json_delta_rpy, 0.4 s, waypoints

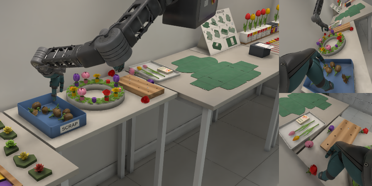R 475 -202 80, 47 -34 -81, -87 -4 -49, 36, tips 15 12 125, 15 81 126, 6 44 74, -10 41 66. L 418 398 166, 0 -1 -100, -32 95 -1, 48, tips 15 -4 124, 15 -89 125, 6 -44 74, -10 -40 66. Base. Camera -508 1560 866, 38 -82 -43, -90 -44 4

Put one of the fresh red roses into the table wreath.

{"right": {"position": {"x": 15.7, "y": -19.9, "z": -10.3}, "rotation": {"roll": -13.5, "pitch": 10.2, "yaw": 18.6}, "thumb": {"thumb_x": 0.1, "thumb_y": 0.0, "thumb_z": 0.0}, "index": {"index_x": 0.3, "index_y": -0.8, "index_z": 0.3}, "middle": {"middle_x": 0.0, "middle_y": 0.0, "middle_z": 0.1}, "ring": {"ring_x": 0.0, "ring_y": 0.0, "ring_z": 0.1}}, "left": {"position": {"x": 0.0, "y": -0.2, "z": 0.3}, "thumb": {"thumb_x": 0.0, "thumb_y": 0.5, "thumb_z": 0.0}, "index": {"index_x": 0.1, "index_y": -0.7, "index_z": 0.7}, "middle": {"middle_x": 0.0, "middle_y": 0.0, "middle_z": -0.1}, "ring": {"ring_x": 0.0, "ring_y": 0.3, "ring_z": -0.2}}, "base": {"forward": -0.1, "left": 0.0, "turn_left": 0.0}}
